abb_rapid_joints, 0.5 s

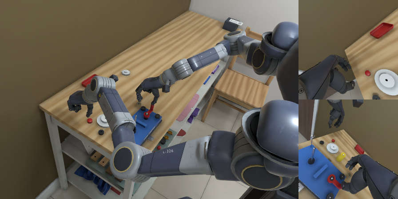R joints 60 70 -113 109 28 -57 66, 468 -183 117, 0 0 -100, 100 9 0, 45, tips 15 17 124, 24 77 126, 6 76 125, -10 41 66, -21 39 60. L joints 4 56 -59 52 23 -58 40, 663 21 106, 0 0 -100, -100 9 0, 39, tips 15 -20 124, 24 -73 125, 6 -74 125, -10 -40 66, -22 -39 59. Torso joints 662. Base. Camera 212 556 820, 24 -71 -66, -89 -43 15
T_ROB_R: MoveAbsJ [59.6,69.6,-112.8,109.2,27.8,-57.0,66.0], vmax, fine, tool0;
T_ROB_R: g_MoveTo 44.5;
T_ROB_R: Set_thumb [14.9,17.0,124.0];
T_ROB_R: Set_index [24.1,76.6,125.6];
T_ROB_R: Set_middle [6.5,76.3,125.0];
T_ROB_R: Set_ring [-9.6,40.6,65.7];
T_ROB_R: Set_little [-21.1,38.8,59.9];
T_ROB_L: MoveAbsJ [4.1,55.8,-59.2,51.5,22.8,-58.5,39.6], vmax, fine, tool0;
T_ROB_L: g_MoveTo 38.5;
T_ROB_L: Set_thumb [14.6,-20.0,124.0];
T_ROB_L: Set_index [24.2,-73.4,125.4];
T_ROB_L: Set_middle [5.9,-73.7,125.5];
T_ROB_L: Set_ring [-9.9,-40.1,65.8];
T_ROB_L: Set_little [-21.5,-38.8,59.4];
Set_torso [661.8];
Set_base [0.0,0.0,0.0];

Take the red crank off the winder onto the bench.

T_ROB_R: MoveAbsJ [57.8,59.9,-119.0,106.9,14.4,-60.5,74.9], vmax, fine, tool0;
T_ROB_R: g_MoveTo 44.7;
T_ROB_R: Set_thumb [14.8,16.9,123.9];
T_ROB_R: Set_index [23.6,77.4,124.8];
T_ROB_R: Set_middle [6.5,76.5,125.0];
T_ROB_R: Set_ring [-9.7,40.7,65.2];
T_ROB_R: Set_little [-20.9,38.7,59.8];
T_ROB_L: g_MoveTo 38.3;
T_ROB_L: Set_thumb [14.7,-20.0,124.0];
T_ROB_L: Set_ring [-10.0,-40.2,65.0];
T_ROB_L: Set_little [-20.8,-38.9,58.8];
Set_base [0.1,-0.1,0.0];
